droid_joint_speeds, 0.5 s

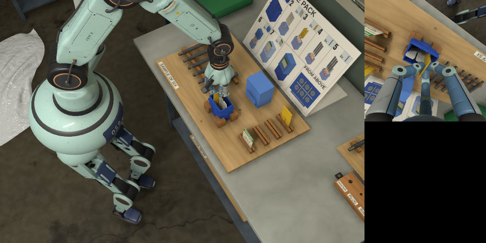R joints -24 24 113 -7 36 -108, 405 178 931, 2 -1 -100, -73 68 -2, 0, tips 0 -9 146, 6 4 146, -6 5 146. Torso joints 286. Base. Camera 619 -594 2067, -22 47 -86, 94 34 -6

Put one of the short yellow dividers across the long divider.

[0.00, 0.00, -0.01, 0.00, 0.00, 0.00, 1.00, 0.000, -0.021, 0.011, 0.021, 0.013, 0.014, -0.022, 0.014, 0.014, 0.000, 0.000, 0.000, 0.000]
